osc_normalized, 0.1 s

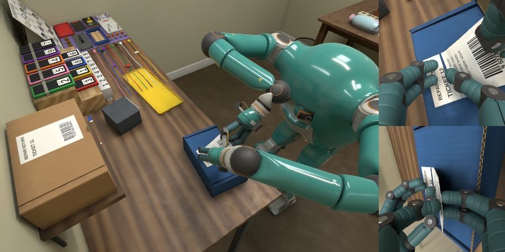R 524 43 106, 74 -1 -68, -68 2 -74, 0, tips 0 -9 129, 12 7 130, -12 6 132. L 589 49 94, -1 -68 -73, -90 33 -29, 9, tips 0 13 145, 12 -13 146, -12 -13 146. Base. Camera 839 425 739, -29 -60 -75, -89 45 -2

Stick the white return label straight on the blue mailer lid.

[-0.004, 0.000, 0.005, 0.000, 0.000, 0.000, 0.91, 0.000, -0.012, 0.000, 0.000, 0.013, 0.002, 0.000, 0.013, 0.000, 0.000, 0.000, 0.000, 0.000, 0.000, 0.000, 0.79, 0.000, 0.006, 0.005, 0.000, 0.000, 0.000, 0.000, 0.000, 0.000, 0.000, 0.000, 0.000]
